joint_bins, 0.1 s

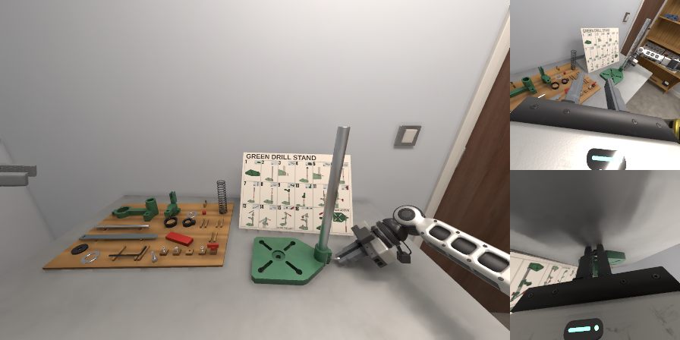R joints 45 59 -45 76 111 -76 -80, 489 -299 19, 12 69 -71, -99 14 -3, 9. L joints 84 96 -65 99 -27 61 -57, 423 356 340, 55 -79 -26, -82 -57 0, 38. Torso joints 355. Base. Head -5 21. Camera 133 -8 447, 93 -8 -36, -8 -100 0

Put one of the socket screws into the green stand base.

129 125 128 125 129 127 125 0 128 128 128 128 128 128 128 88 128 128 128 128 128 128
